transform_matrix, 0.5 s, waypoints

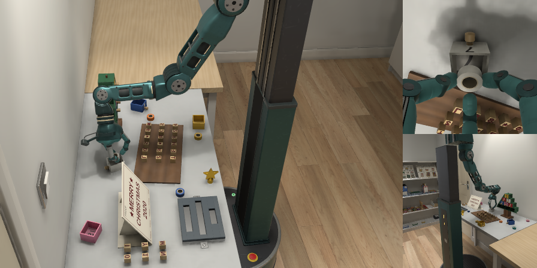R 476 66 62, -20 -6 -98, -21 -97 10, 27, tips 0 -25 152, 21 12 152, -13 8 149. Base. Camera 430 1344 1228, -16 -75 -64, -98 17 4
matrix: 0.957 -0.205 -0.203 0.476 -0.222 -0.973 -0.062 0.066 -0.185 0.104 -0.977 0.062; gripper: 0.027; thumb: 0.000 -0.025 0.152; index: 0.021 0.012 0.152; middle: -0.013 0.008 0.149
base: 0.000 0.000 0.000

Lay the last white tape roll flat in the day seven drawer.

matrix: 0.960 -0.200 -0.198 0.475 -0.216 -0.974 -0.062 0.065 -0.180 0.103 -0.978 0.056; gripper: 0.026; thumb: 0.000 -0.026 0.152; index: 0.022 0.012 0.152
base: 0.000 0.000 0.001
